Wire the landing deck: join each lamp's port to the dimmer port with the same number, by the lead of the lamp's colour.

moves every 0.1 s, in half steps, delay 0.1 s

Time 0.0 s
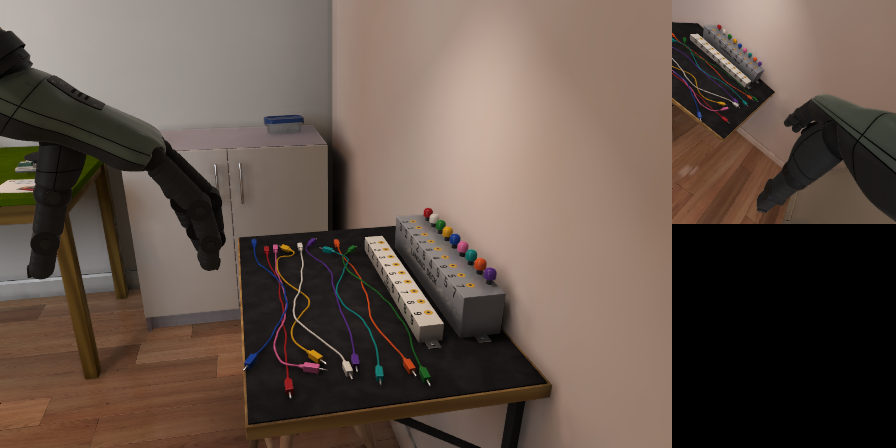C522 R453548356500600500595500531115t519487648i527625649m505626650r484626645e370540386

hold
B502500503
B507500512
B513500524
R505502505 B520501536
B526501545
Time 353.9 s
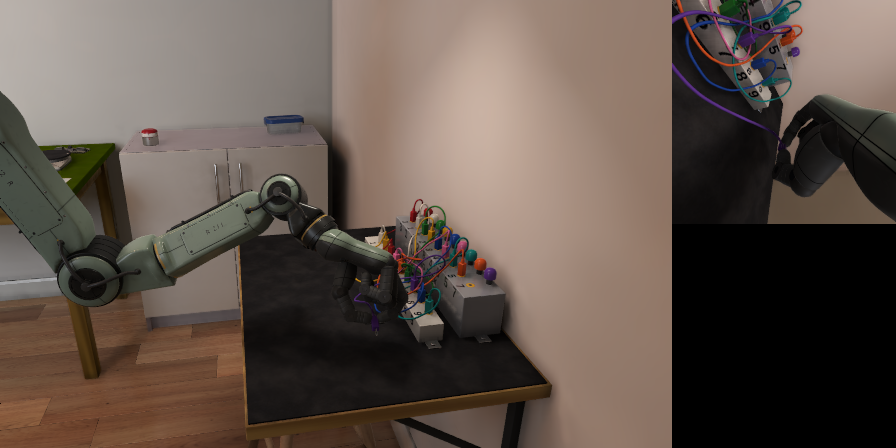C522 R516613429513582444599484499000t523542628i526567631m508554575r486552566e399599446

R510456511528516489500
R511458511528516487500
R513462514530516487500
R515464514530516489500
R517468515528518489500
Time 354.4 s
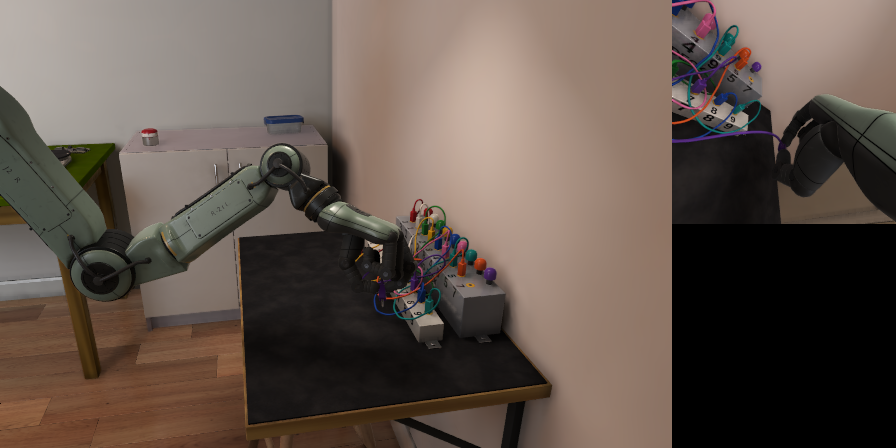C522 R520602433517593468594475477000t523542628i526567631m508554575r486552567e405596446

R519472515528518487500
R521474516530516487500
R523478516530516487500t502511495i501488493m500500501
R526482517528516487500t502509496i501490494
R528486520528516487500t502510496i501489494
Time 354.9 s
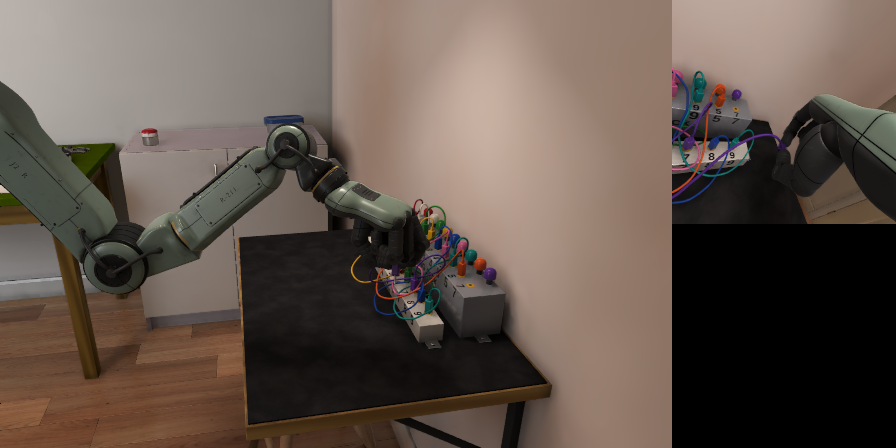C522 R525594439525597492585474455000t523542628i526567631m508554575r486552567e411592446

R530490520530516487500t502512495i502487493
R532492521530516487500t502514493i502485491
R534496521528516487500t503517491i504484489
R535498524528516487500t503519490i503482488
R535498524528516487500t503520489i501480487
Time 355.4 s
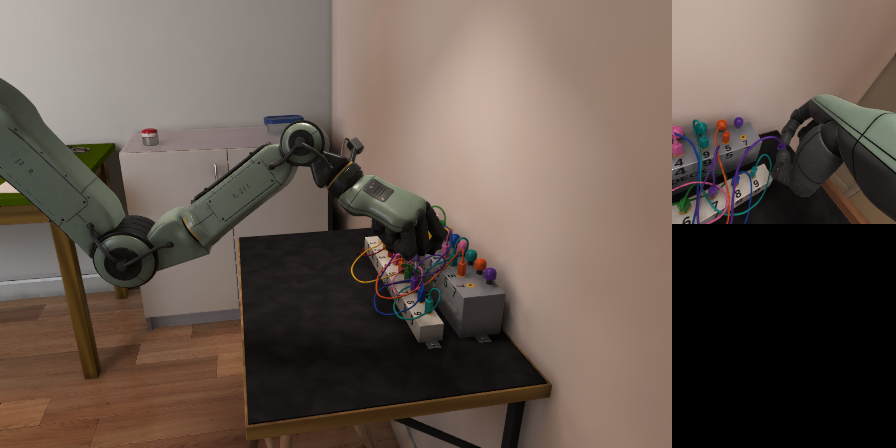C522 R535592446537592514574480436000t523542628i528567631m508554576r486552567e415590446

R535498524528516487500
R533500523530516487500
R540502519528516487500i504480486
R550504513524514488500
R558510507519510491500t503519490i503482488
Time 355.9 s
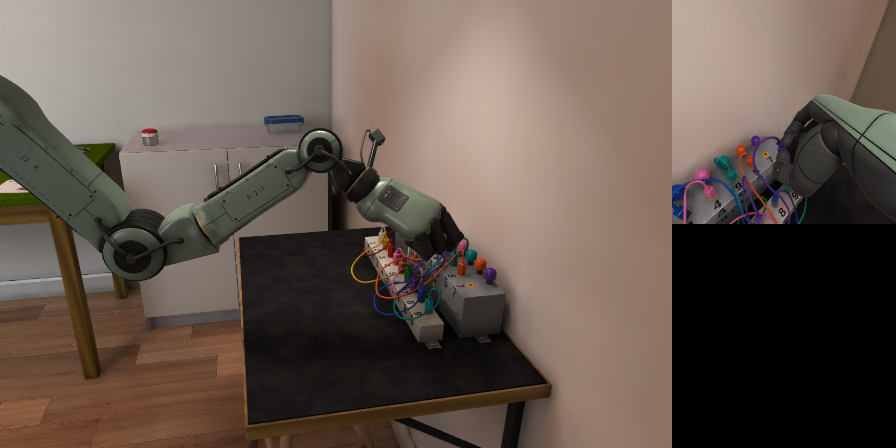C522 R547591453552579532560494420000t523542629i525567631m508554576r486552567e420586448

R562516500514508493500t503521488i504480486
R552524498510506494500
R532532498505504495500
R511540497502502499500
R502544499
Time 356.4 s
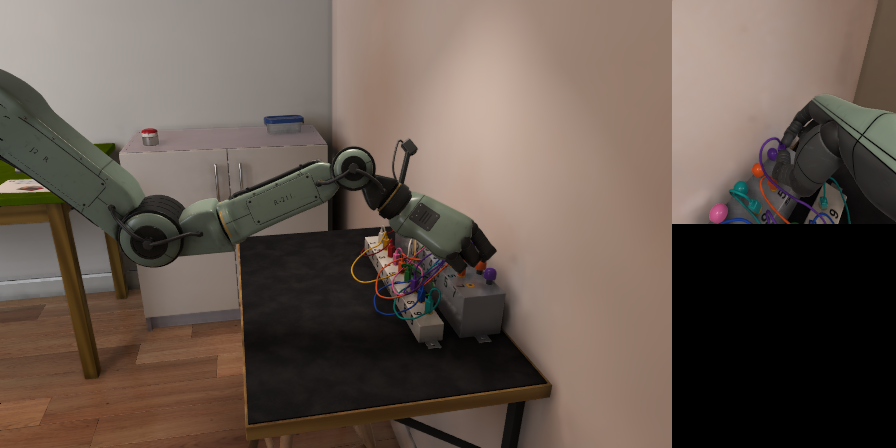C522 R560597454558572538555500416000t522542629i525567631m508554576r486552567e425581448

R500536500t503517491i503483489m500500499
Rt502513494i502487492m500500498r500501499
R498502499t502509496i501490494
R498500499m500500499
Rm500500501r500499501
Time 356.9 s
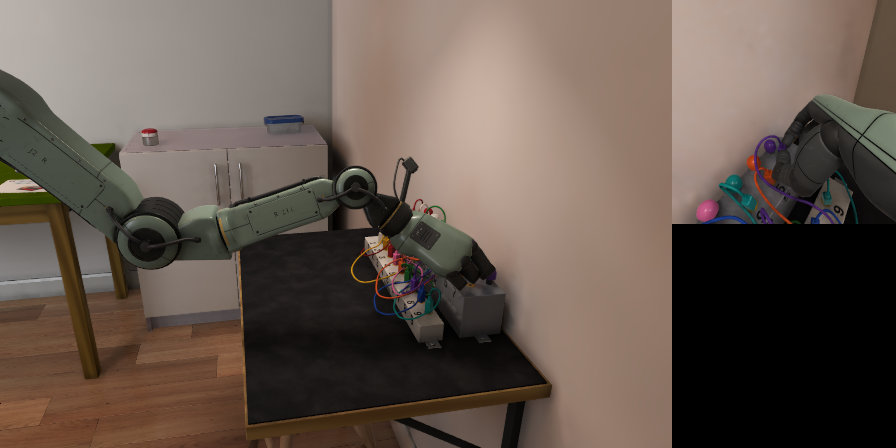C522 R560603454558572538555500416000t523542629i524567631m508554574r486553566e424582447

R501502498
R501504498496500501500
R501508498
R500512500
R500512500
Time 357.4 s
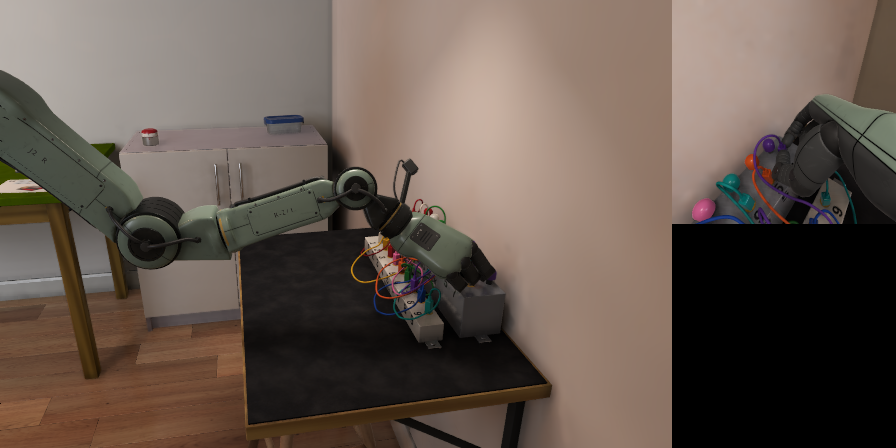C522 R560605453557573536555499416000t523541629i524567631m508555575r486552567e424582447

R500512500
R500512500t502511495i502490493
Rt502513494i503488492
Rt502515493i503486491
Rt502517492i503484490
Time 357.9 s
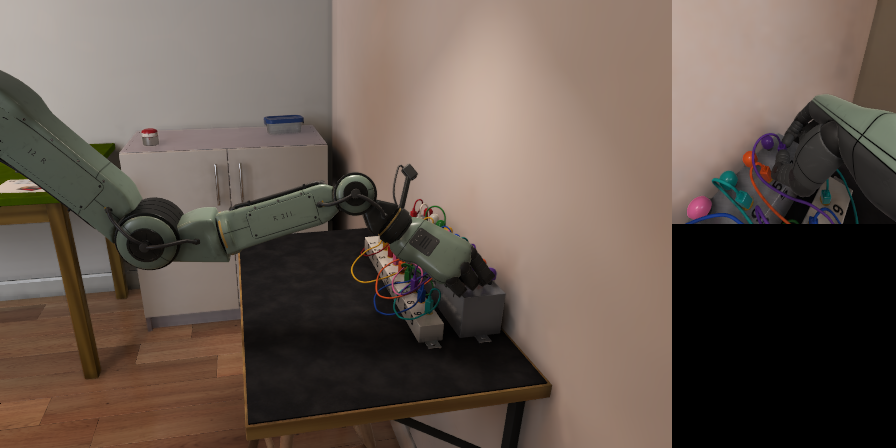C522 R560607453558573536555499416000t524541628i525567631m508555575r486552567e424582447

Rt502519490i502482488
Rt503521489i503480487
hold
hold
R500510500t503521488
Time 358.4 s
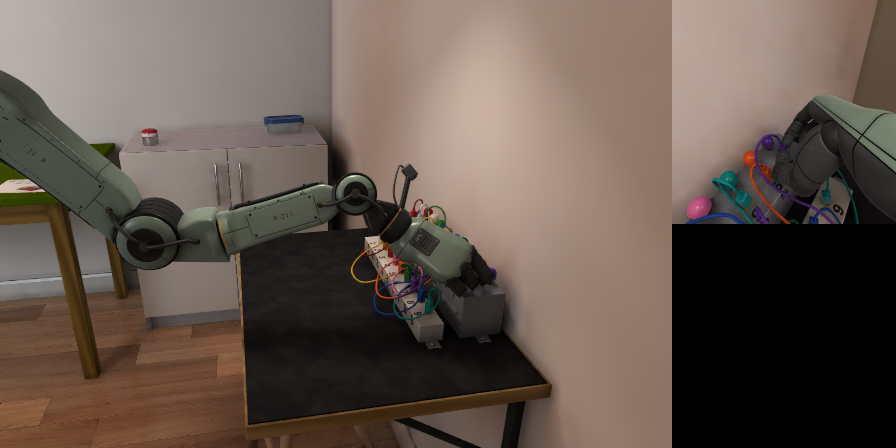C522 R560607453558573536555499416000t523541629i525567631m508555575r486552567e424582447

R500516500
R500522500
R500526500
R500528500
R500530500
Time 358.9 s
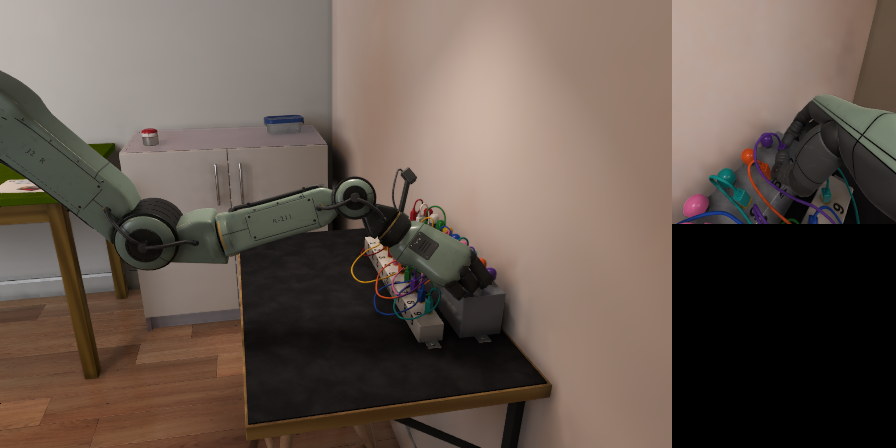C522 R560608453558573536555498416000t524541628i525567631m508555575r486552567e423583447

R500534500
R500536500
R502536501499502504500
hold
hold
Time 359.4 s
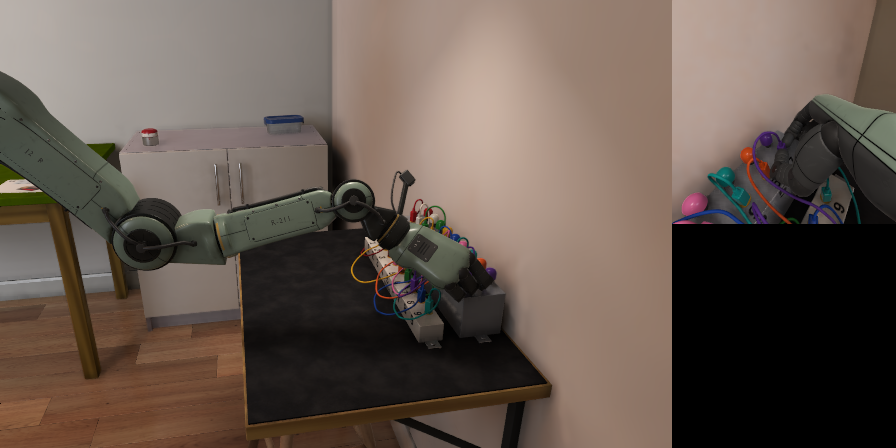C522 R560609453559572536554498416000t525541628i525567630m508555575r486552567e423583447

R502516501t500516492i503485491
R502502501t500506498i501494498
R500498500t500499500i501500500
Ri500501500
Rt501499500
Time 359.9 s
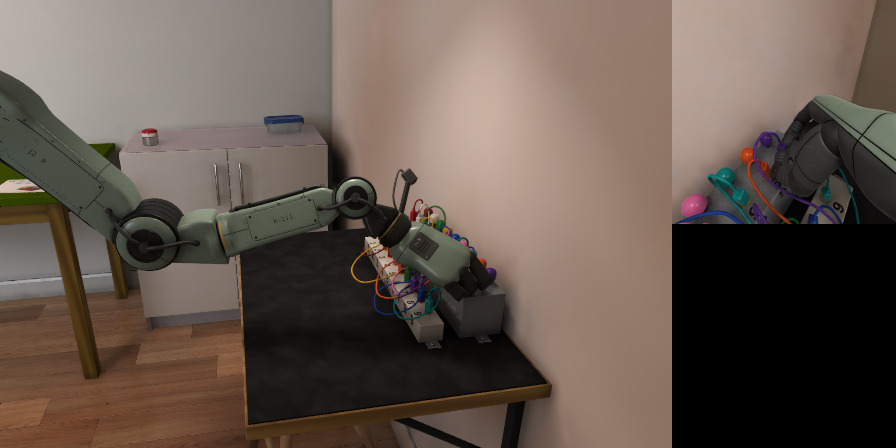C522 R560609453558574536554498416001t525541628i525567631m508555575r486552567e423583448

R501498498t500499500i499501500
R489494493t501497500i500503499
R479486486t499493501i499508499m500499504r500499504
R472470482t498494500i499508500m500499507r500499506
R468452481t497498500m500500507r500499506
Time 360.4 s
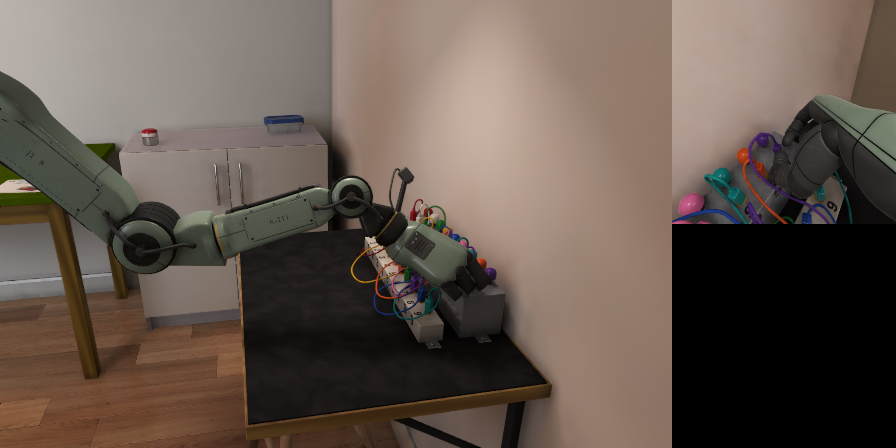C522 R558607452558574535554498416008t526536628i524572630m508554576r486551568e422584447

R463446478t498502500m500500507r500499506
R457442474t499503500m500500506r500499506
R441446466m500499506r500498505
R428448458
R419456453
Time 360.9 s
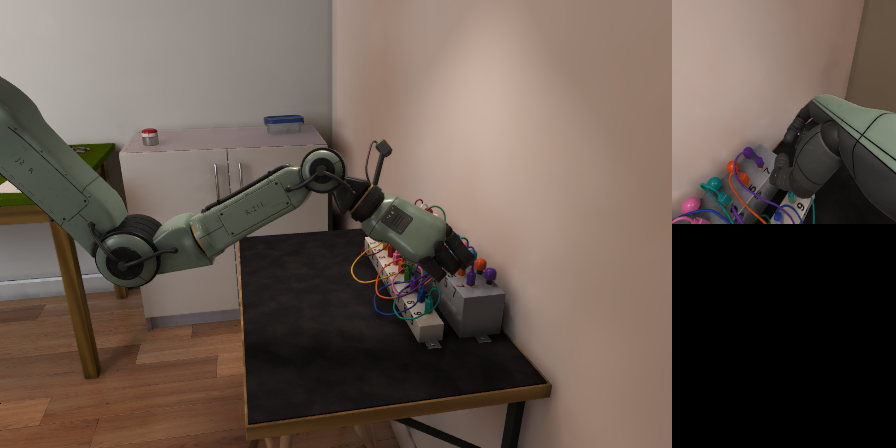C522 R546593444558573535554498416010t523536629i523577631m508553587r486549578e415589444

R417462453
R417476453
R421490454
R423506456
R423518456
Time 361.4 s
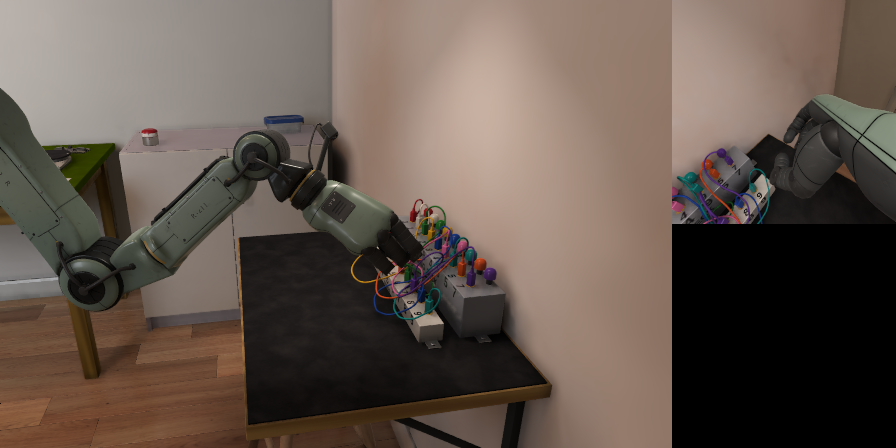C522 R523584432558573535554498416010t523536629i523577631m508553589r486548579e402597438

R425530457
R427540457
R427544457
R432540461
R457524476
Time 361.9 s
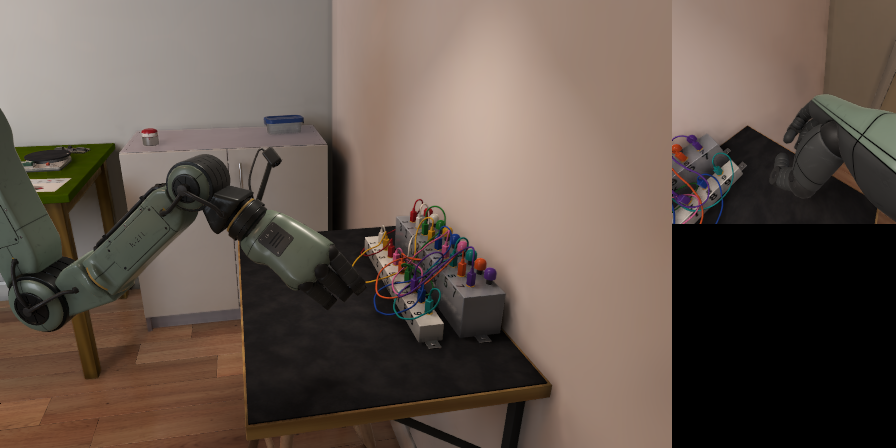C522 R502592420558573536554498416010t523536629i523577631m508553589r486548579e382605436

hold
hold
hold
R507498512492486506500
R512494526485474510500
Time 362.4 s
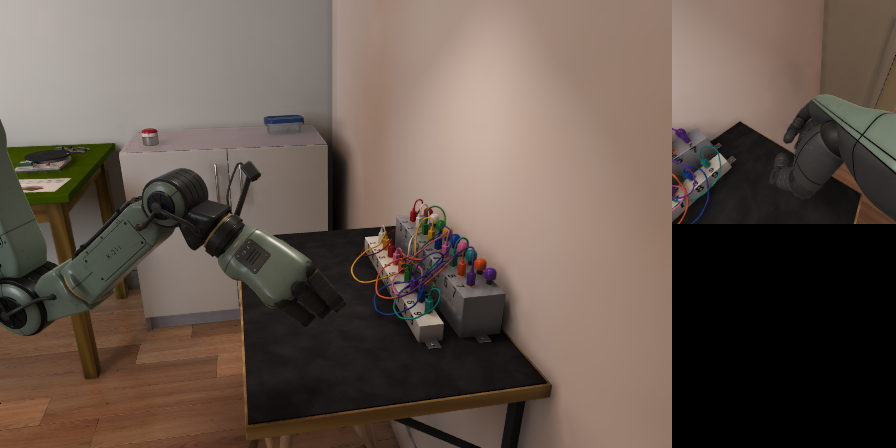C522 R497596417558573536554498416010t523536629i523577631m508553589r486548579e376606436

R516492533482470512500
R516494533482470512500
R514494533484470512500
R514492533484470512500
R514492533484470512500
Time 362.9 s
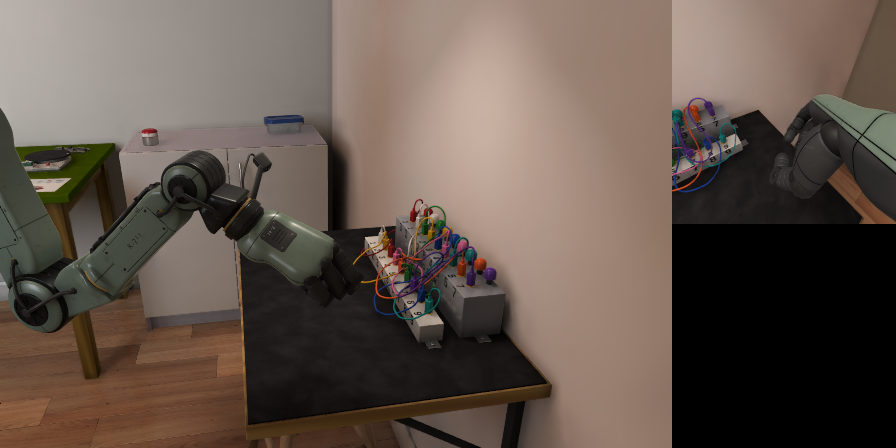C522 R500594425539584536575493434010t523536629i523577631m508553589r486548579e386604434

R516494533484468512500
R516494533482468512500
R514494533483470510500
R513494535485470510500
R513494535484470512500
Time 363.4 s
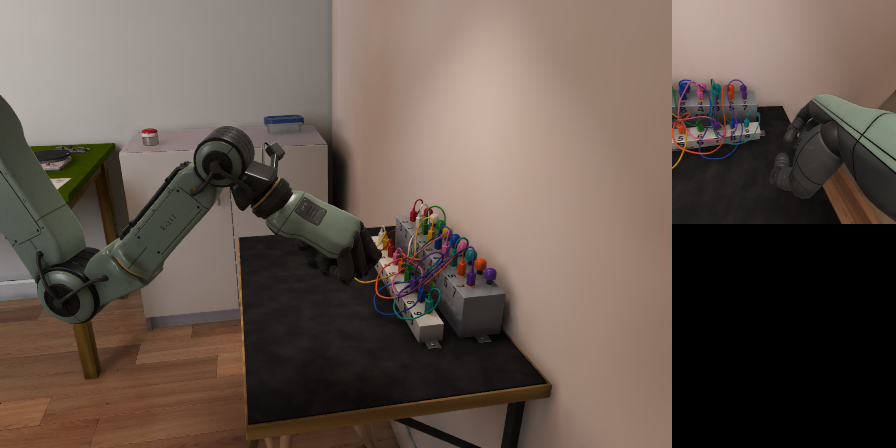C522 R503593434519593530592494461010t523536629i523577631m508553589r486548579e398599434

R513494535482470512500
R515494535482470512500
R515494535484470512500
R513494535484470512500
R513494535483472510500
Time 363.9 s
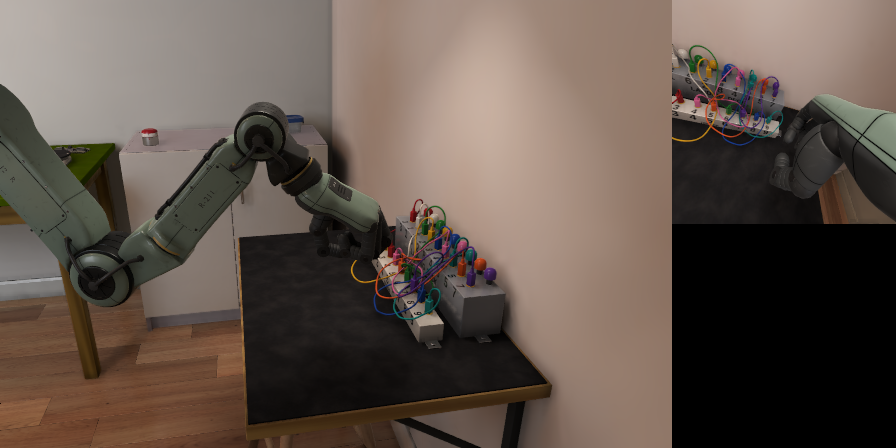C522 R507592444499599516600503492010t523536629i523577631m508553589r486548579e413591437

R513494537483472510500
R513494537484470512500
R512496532485472510500
R507498520490482506500
R502498507
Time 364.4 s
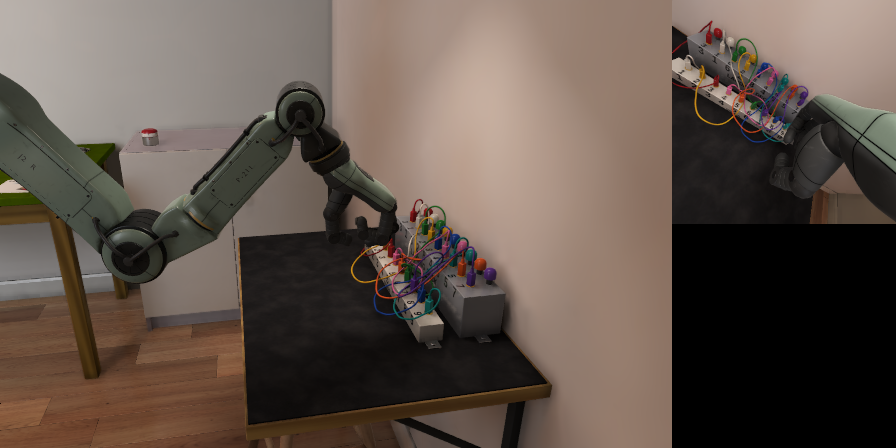C522 R510591453487599498597513518010t523536629i523577631m508553589r486548579e422584442

hold
hold
hold
Rt514506502i499510504m499500507r500500502
Rt541526500i500544511m498513538r500499519
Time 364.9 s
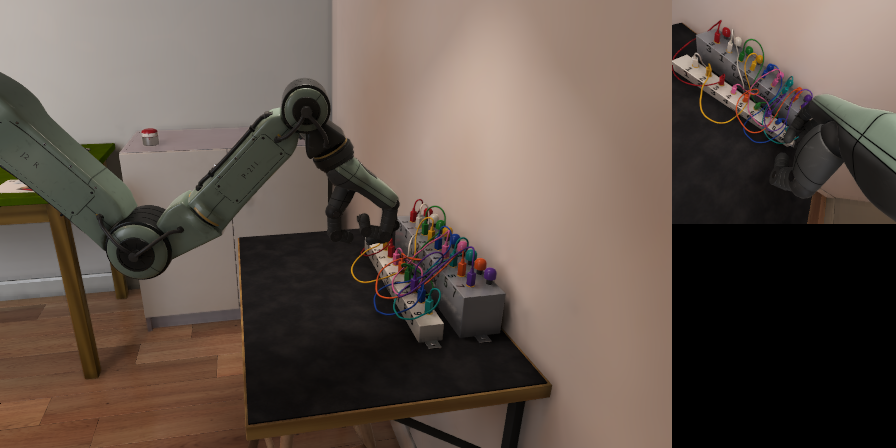C522 R510590453487599497597514519010t523536629i523577631m508553589r486548579e422584442

Rt554547487i504571501m496564560r496530556
Rt542562470i509575482m498616533r492591555
Rt509563460i509544481m500614491r492616519
Rt492543469i507518487r495593479
Rt488520486i504507493m501513490r500532483
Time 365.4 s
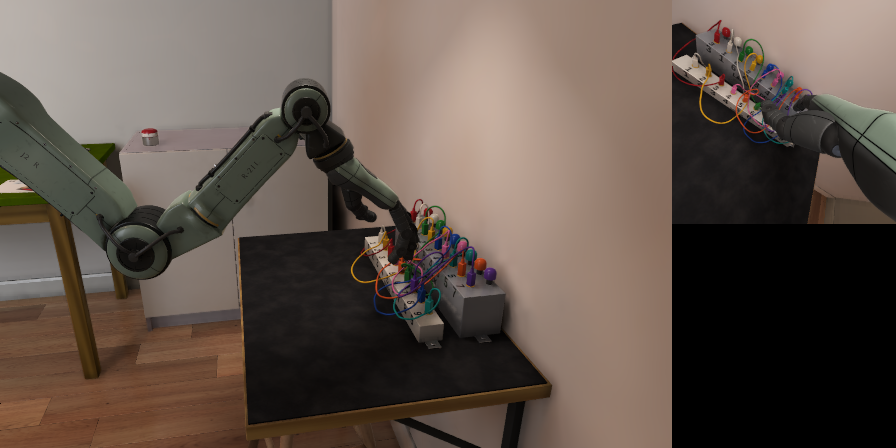C522 R510591453487599498597514519042t585602604i530663625m505662641r479631643e422584442

Rt492504500i503500500m500492507r500506495
Rt494492511i503492508m500440526r502467519
Rt487483519i503475520m501387498r505407511
Rt477476519i502469521m501388448r508384463
Rt475480512m500435431r507419432
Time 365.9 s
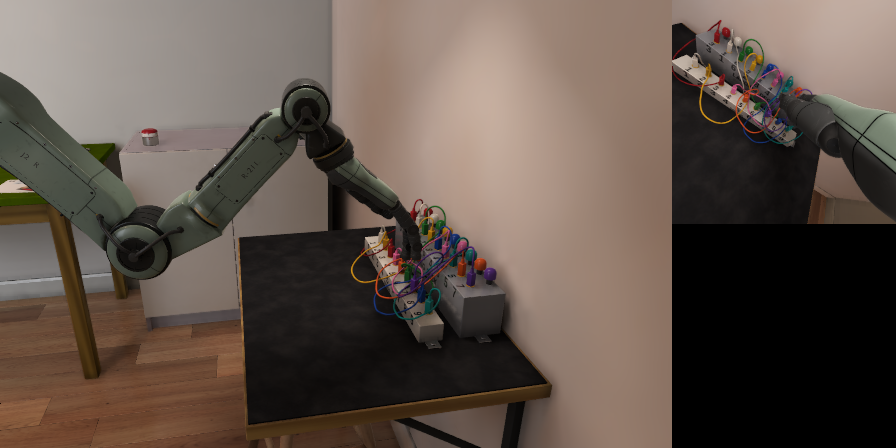C522 R510591453487599498597514519002t566614601i536657630m507612651r480624644e422584442

Rt484489504i500487507r503474440
Rt494497500
Rt499498501m500500492r500502492
R504504501t500498502i500499500m500501494r500501497
R519520507t500498501
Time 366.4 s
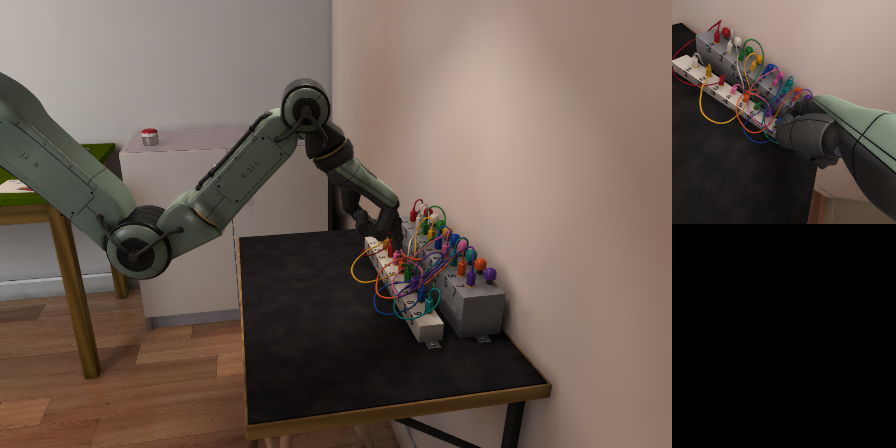C522 R510590453487599498597514519000t542595612i537632645m507547581r487545572e422584442

R534536513
R540542515t499500499
R536540512500500500500
R523536508t499500500
R512530503
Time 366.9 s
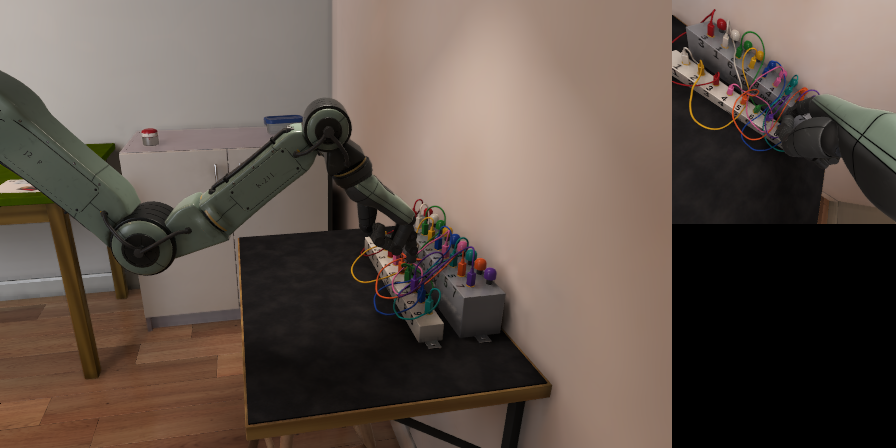C522 R518600456485599497597515519000t541594613i537632645m507548577r487545571e424582444

R504526501
R502524501
R500524500
R500522500
R498524499
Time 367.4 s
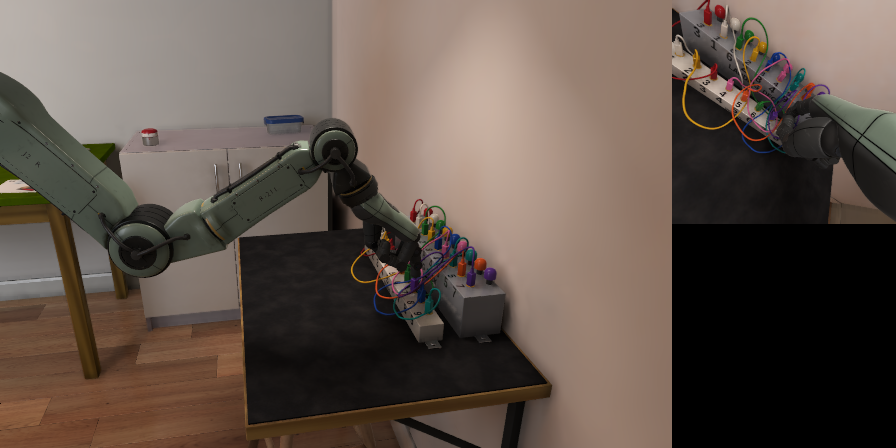C522 R519607457486599498597514519000t541594613i537632645m507548577r487545571e422584444

R500524500
R500524500
R500522500
R500522500
R500522500
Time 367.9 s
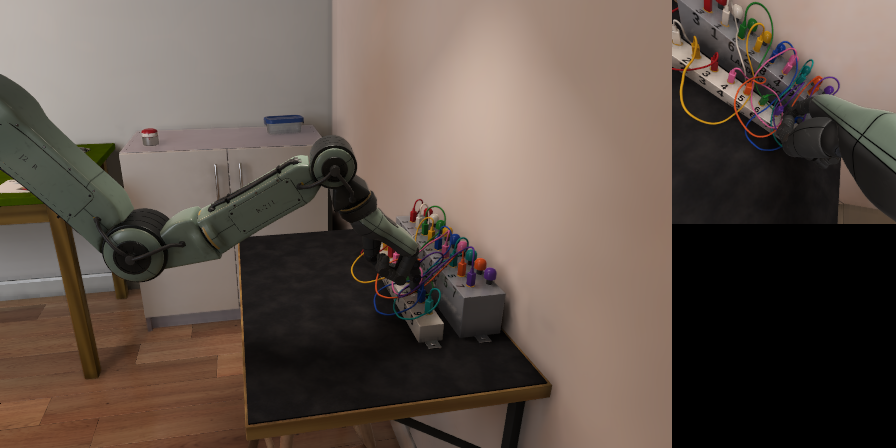C522 R519613457486599498597514519000t541594613i537632645m507548577r487545571e420586443

R506516502
R511510505
R516510510
R519510515
R516510519
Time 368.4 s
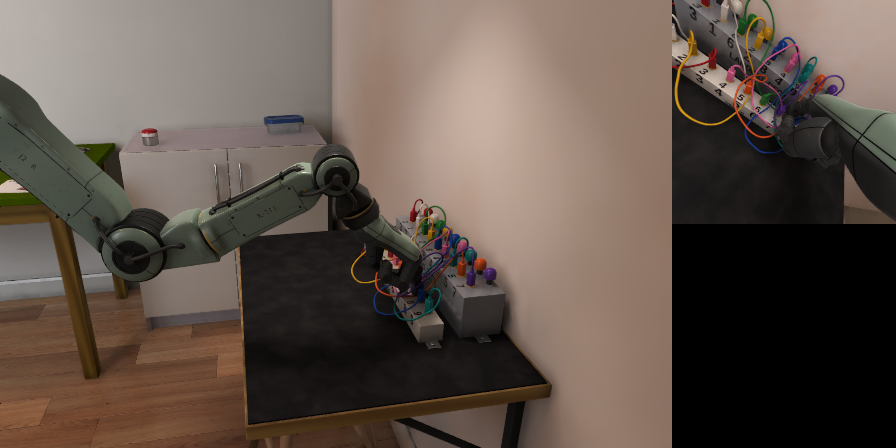C522 R522616458487599498597513519000t541594613i536628646m507548577r487545571e420586444

R510512523i503509497
R505512526i504510497
R499510527i505509497
R491510527i506510496
R487506526i506510496
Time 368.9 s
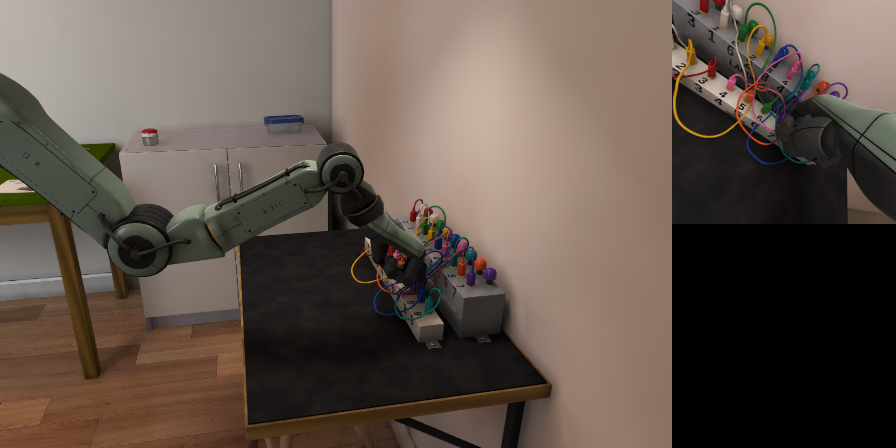C522 R524616462488599498598512517000t541594613i533629646m507548577r487545571e421585446

R487490524
R490472520i507502499
R495454509i507500500
R500444500i504497501
R502442499i502495502
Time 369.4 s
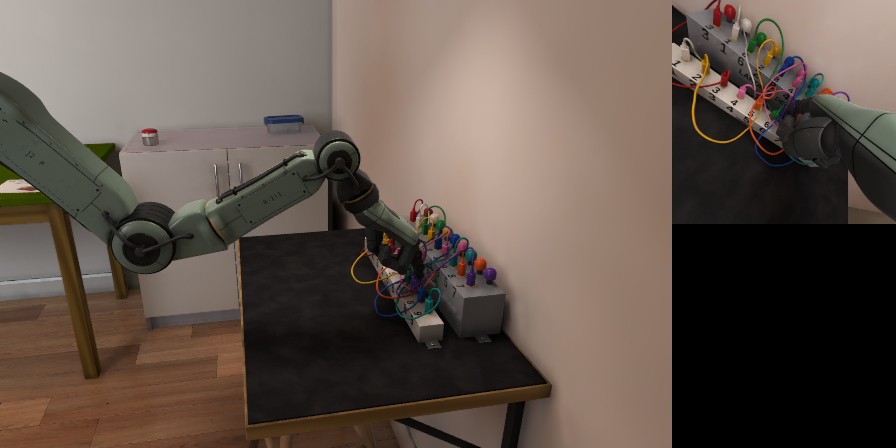C522 R521609466487599498597514518000t541594613i540639642m507548577r487545571e423583448

R502444499i500494502
R500444500i498496502
R499446498i496498501
R491458481
R482470460
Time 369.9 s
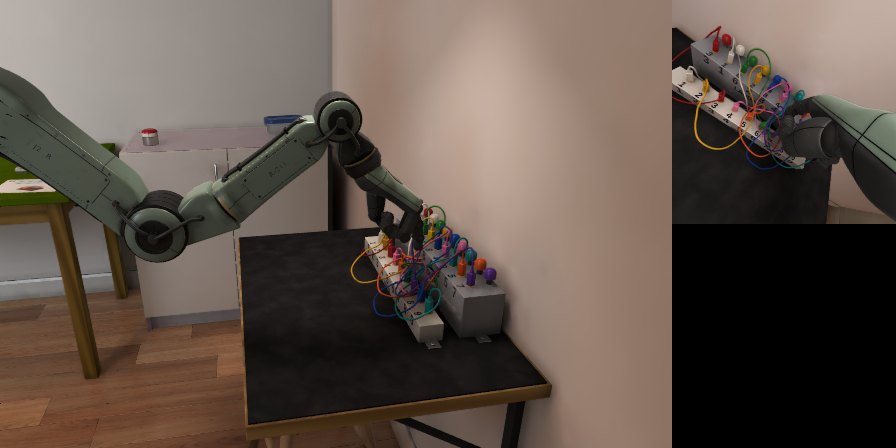C522 R521594465487599498597514519000t541594613i538632645m507548577r487545571e428579448

R470484442
R461490429
R458494426
R460496427
R460496425
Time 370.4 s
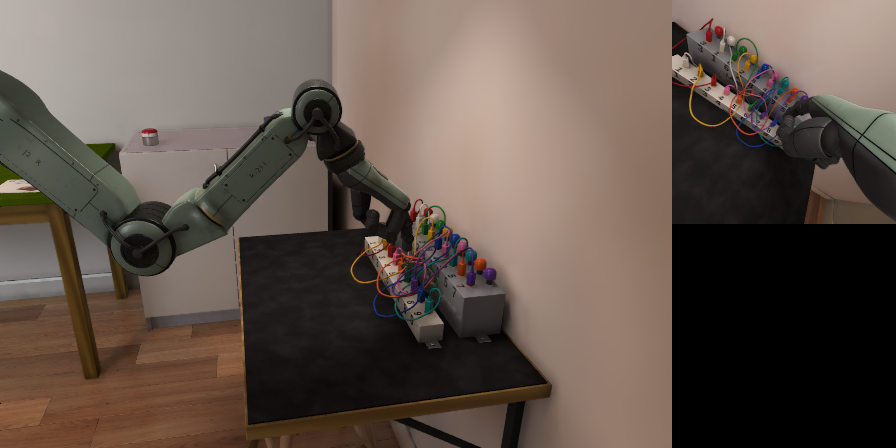C522 R513590449487599498597513519000t541594613i537632645m507548577r487545571e424582440

R463496430
R476496458
hold
R502500501
hold
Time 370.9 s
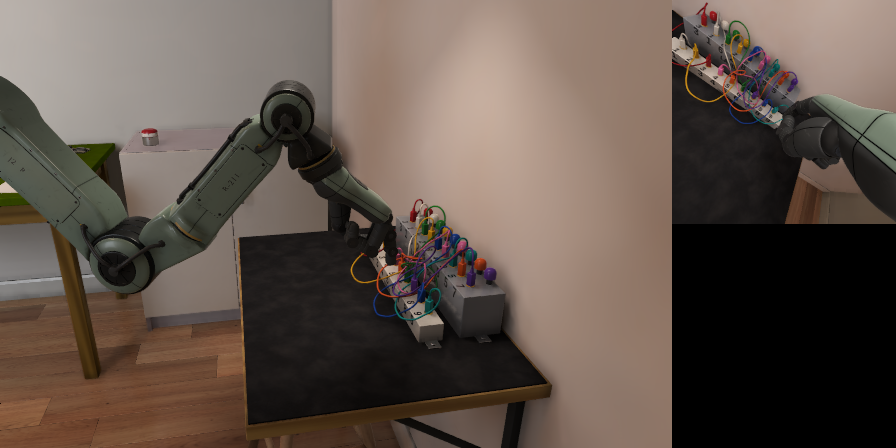C522 R505589436487599498597514519000t541594613i537632645m507548577r487545571e420585433

R500500500
hold
R506504518
R517514552
R525520575
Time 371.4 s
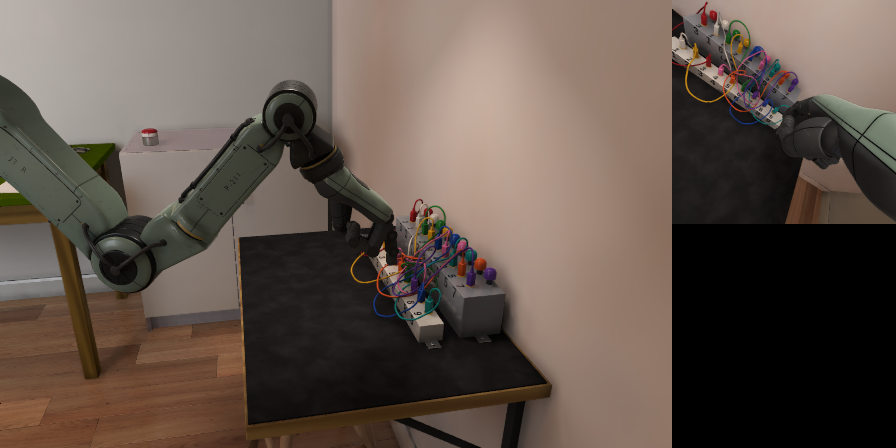C522 R506590437486599498597514519000t541594613i537632645m507548577r487545571e421585434

R528520580
R526518580
R527518578
R524520566
R516522548
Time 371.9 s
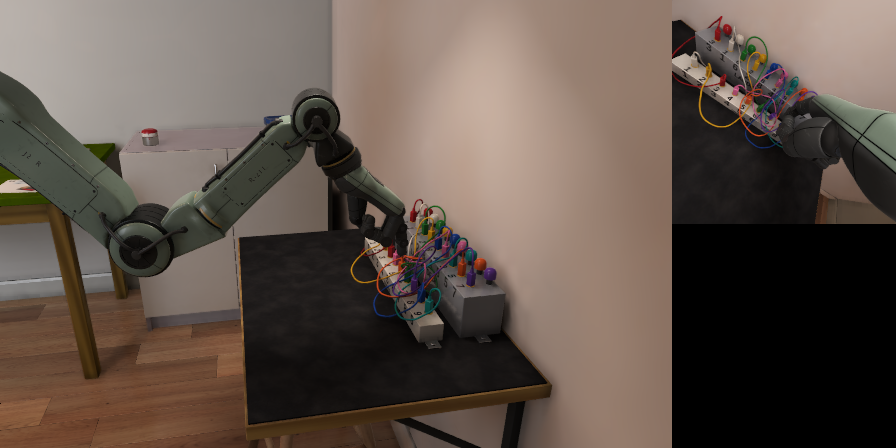C522 R513595458486599497597515519000t541594613i537632645m507548577r487545571e423583445

R509522527
R504522509
R500522500
R500524500
R502524501
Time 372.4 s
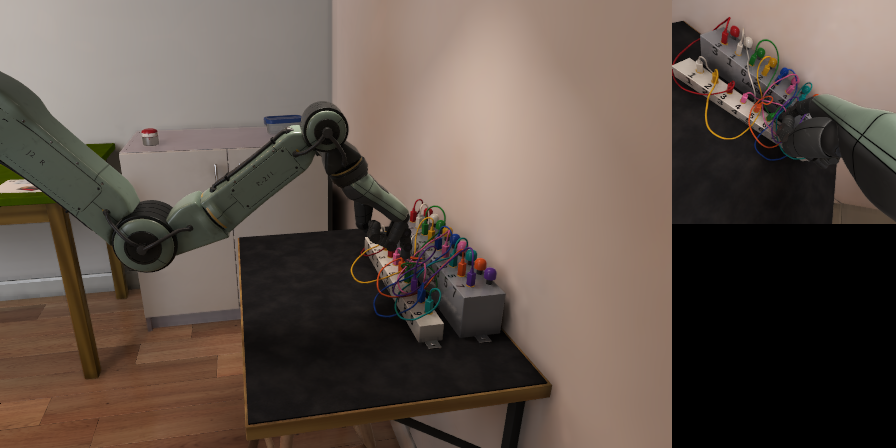C522 R516601465486599497597514519000t541594613i537632645m507548577r487545571e422584448

R502524501
R500522500
R500522500
R502522501
R502524501
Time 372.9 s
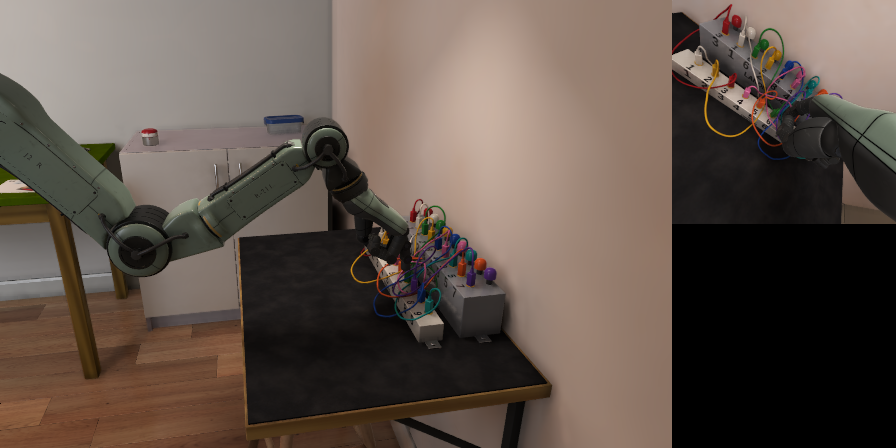C522 R516608466486599498597514519000t541594613i537632645m507548577r487545571e420586448

R500524500
R500524500
R500522500
R502522499
R508518500
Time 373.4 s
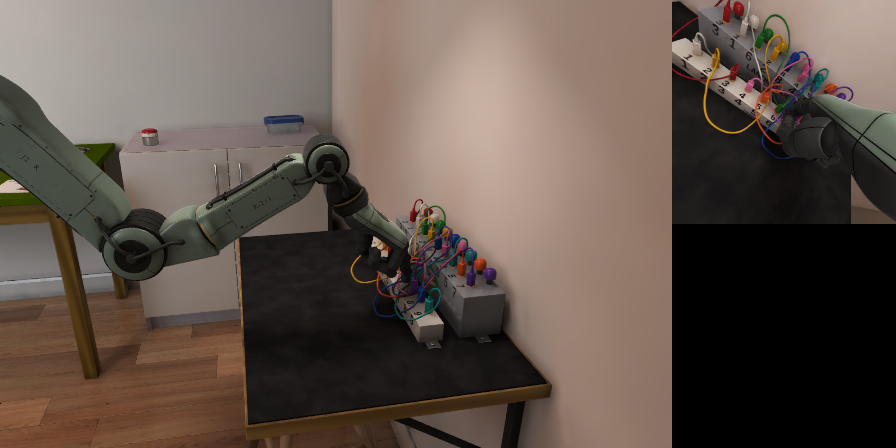C522 R516615466486599498597514519000t541594613i537632645m507548577r487545571e418587447

R514510502
R518506501
R523506498i500503499
R526508497i500504499
R524510494i500506498
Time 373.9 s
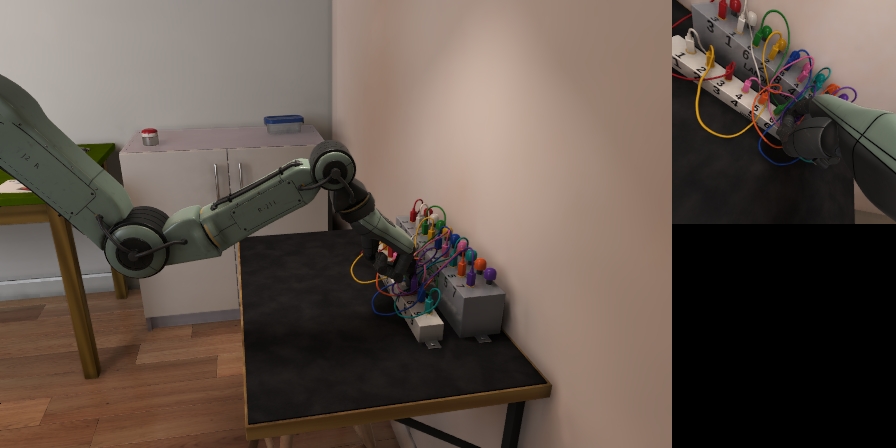C522 R520617466487599498597513519000t541594613i537628647m507548577r487545571e420586447

R523512492i499507497
R524514494
R519502497i498507497
R511478499
R502456499i498504499
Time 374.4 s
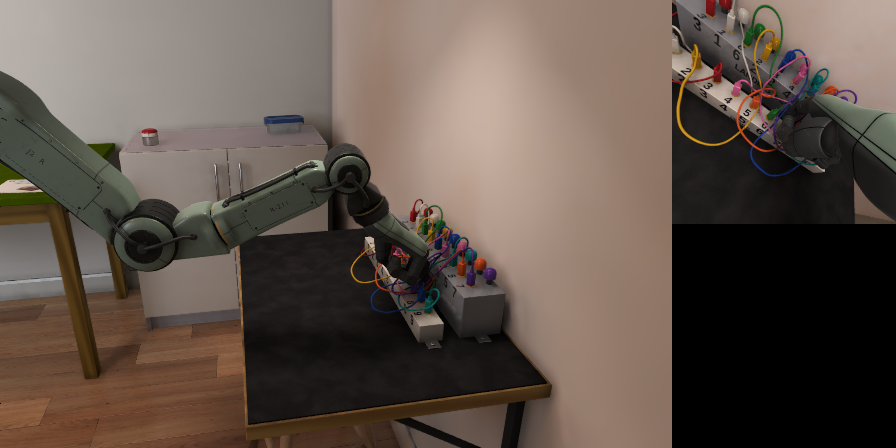C522 R526617465487599498597514519000t541593613i537633644m507548577r487545571e424582447

R498444499
R498442499
R498442501i500499500
R498444501i500498501
R498444501i501497501
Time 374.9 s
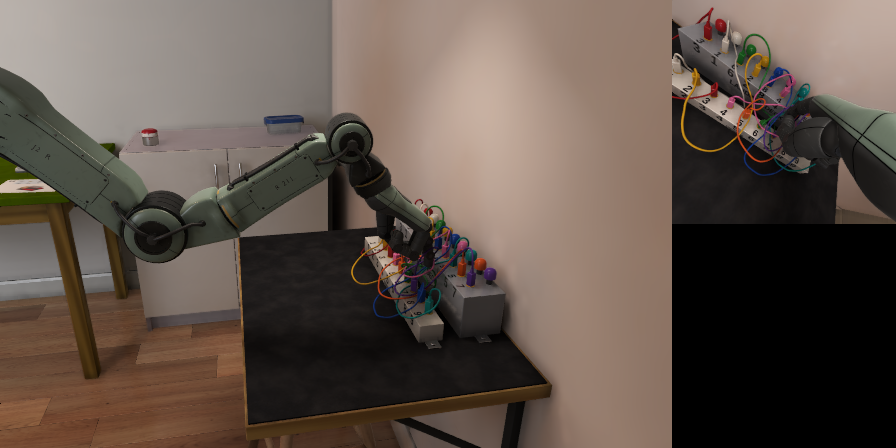C522 R526604465486599498597514519000t541593613i536635644m507548577r487545571e428579448

R490450491
R482460474i501498501
R471474455
R460486440
R454494432
